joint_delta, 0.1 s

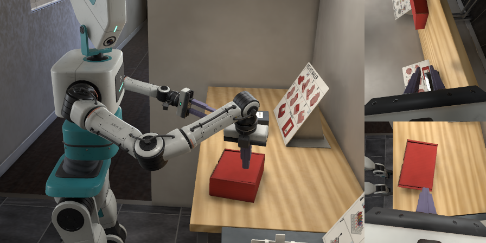R joints 72 40 -50 73 84 -98 135, 580 -240 146, 10 36 -93, 96 -28 -1, 0. L joints -31 61 11 115 135 -12 10, 499 324 95, 86 -47 -21, -18 10 -98, 30. Torso joints 399. Base. Camera 384 -1538 830, -1 92 -38, 100 1 1

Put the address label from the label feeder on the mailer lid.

R501499499499499500500500 L530496498461504464500500 B500500500
